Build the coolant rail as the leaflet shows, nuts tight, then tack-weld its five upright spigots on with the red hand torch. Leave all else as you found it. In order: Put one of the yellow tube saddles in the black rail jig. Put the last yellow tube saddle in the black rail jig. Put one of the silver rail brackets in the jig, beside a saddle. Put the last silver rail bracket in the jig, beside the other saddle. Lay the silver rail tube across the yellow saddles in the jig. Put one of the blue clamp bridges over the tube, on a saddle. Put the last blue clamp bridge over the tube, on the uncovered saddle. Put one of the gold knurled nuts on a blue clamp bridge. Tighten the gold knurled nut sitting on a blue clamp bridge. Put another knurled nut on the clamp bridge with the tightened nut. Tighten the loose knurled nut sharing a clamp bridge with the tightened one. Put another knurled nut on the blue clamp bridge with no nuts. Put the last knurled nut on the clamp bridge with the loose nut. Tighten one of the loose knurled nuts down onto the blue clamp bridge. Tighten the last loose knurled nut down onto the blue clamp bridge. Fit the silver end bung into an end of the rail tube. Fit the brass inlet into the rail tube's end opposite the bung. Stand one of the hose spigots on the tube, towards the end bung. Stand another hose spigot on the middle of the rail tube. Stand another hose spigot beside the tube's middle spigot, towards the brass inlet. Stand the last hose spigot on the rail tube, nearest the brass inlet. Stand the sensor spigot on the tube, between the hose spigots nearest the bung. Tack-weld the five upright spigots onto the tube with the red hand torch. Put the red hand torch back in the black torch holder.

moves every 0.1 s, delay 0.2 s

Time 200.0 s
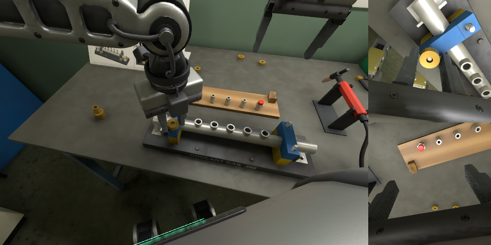C553 R556546334503599510404500528099e613515295 L494574302500600500590500544031e425506286 E483554

L500500500500506500500
L500500500500526500500
L500500500500546500500
L500500500500554500500e498506501
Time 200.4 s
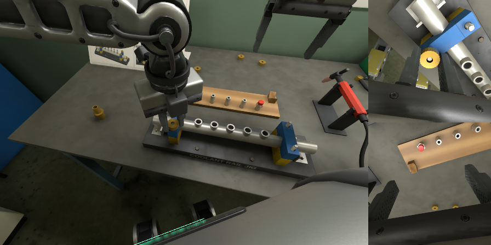C553 R556546334503599510404500528099e613515295 L494574302500600500593500536027e425506286 E483554

L500500500500555500500
L500500500500556500500
L500500500500556500500
L500500500500555500500
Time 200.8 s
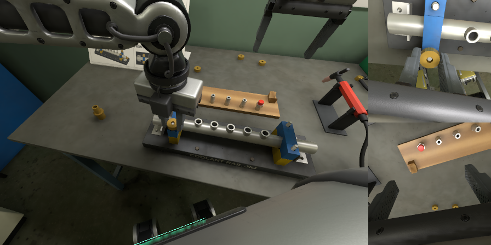C553 R556546334503599510404500528099e613515295 L494574302500600500590500456027e424509286 E483554

L500500500500555500500
L500500500500556501500
L501500500500556501500
L501500500500556500500
